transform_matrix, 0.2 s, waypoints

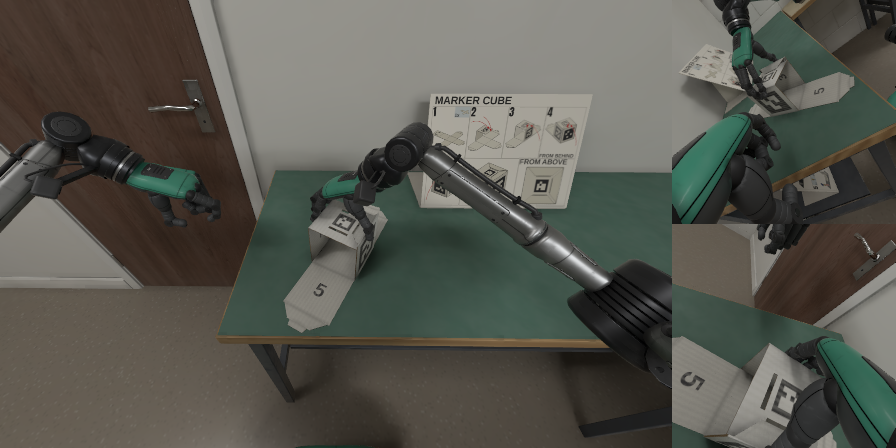R 527 -5 905, 0 0 -100, 51 86 0, 96, tips 15 -23 117, 21 107 124, 4 107 124, -12 104 121, -28 101 104. L 516 275 919, 1 -15 -99, -8 99 -15, 28, tips 16 -17 108, 16 -76 108, 6 -44 74, -10 -40 66, -21 -39 60. Base. Head 0 34. Camera 163 0 1258, 72 0 -69, 0 -100 0
right matrix: -0.860 0.511 -0.002 0.527 0.511 0.860 0.001 -0.005 0.003 0.000 -1.000 0.905; gripper: 0.096; thumb: 0.015 -0.023 0.117; index: 0.021 0.107 0.124; middle: 0.004 0.107 0.124; ring: -0.012 0.104 0.121; little: -0.028 0.101 0.104
left matrix: -0.997 -0.082 0.007 0.516 -0.082 0.986 -0.146 0.275 0.005 -0.146 -0.989 0.919; gripper: 0.028; thumb: 0.016 -0.017 0.108; index: 0.016 -0.076 0.108; middle: 0.006 -0.044 0.074; ring: -0.010 -0.040 0.066; little: -0.021 -0.039 0.060
base: 0.000 0.000 0.000
head: 0.001 0.592

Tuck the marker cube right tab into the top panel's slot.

right matrix: -0.770 0.639 -0.003 0.528 0.639 0.770 0.001 -0.003 0.003 -0.001 -1.000 0.905; thumb: 0.015 -0.022 0.117; index: 0.021 0.105 0.125; middle: 0.004 0.107 0.125; ring: -0.012 0.103 0.122
left matrix: -0.997 -0.082 0.007 0.516 -0.082 0.986 -0.145 0.275 0.005 -0.145 -0.989 0.919; gripper: 0.025; thumb: 0.016 -0.019 0.106; index: 0.016 -0.074 0.107; middle: 0.005 -0.044 0.074; ring: -0.010 -0.041 0.066; little: -0.022 -0.039 0.060
head: 0.003 0.592
